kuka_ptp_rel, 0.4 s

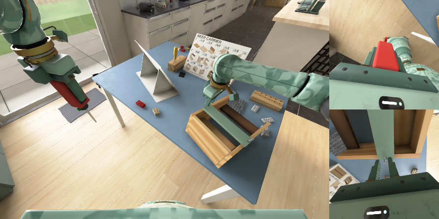R joints 83 39 -86 90 104 -100 -137, 538 -218 201, 13 -4 -99, -62 77 -11, 22. L joints 120 60 -100 117 144 -115 79, 402 273 377, 1 -2 -100, -26 -96 2, 42. Torso joints 383. Base. Head 0 50. Camera 128 0 635, 64 0 -77, 0 -100 0

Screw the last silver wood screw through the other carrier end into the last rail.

R: PTP_REL {A1 4.59, A2 4.11, A3 0.65, A4 3.60, A5 9.88, A6 -5.31, A7 3.19}
L: PTP_REL {A1 0.04, A2 -0.07, A3 -0.01, A4 0.05, A5 0.02, A6 0.01, A7 0.11}
L: GRIP(31.8)
